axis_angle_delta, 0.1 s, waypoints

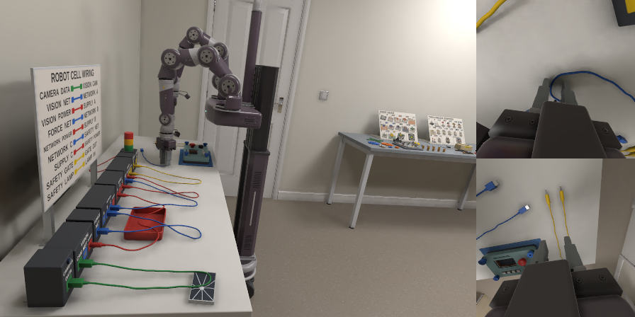R 337 -262 982, 0 -1 -100, 0 -100 1, 34. L 336 132 820, -1 0 -100, 71 -70 0, 26. Base. Camera 236 1597 1322, -17 -94 -29, -98 14 12

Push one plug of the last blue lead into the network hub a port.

right position: 0.2 0.2 0.0; rotation: 0.28 -0.32 -0.91 1.1
left position: 0.0 0.0 0.2; rotation: 0.36 -0.73 0.58 0.3
base: 0.0 0.0 0.0
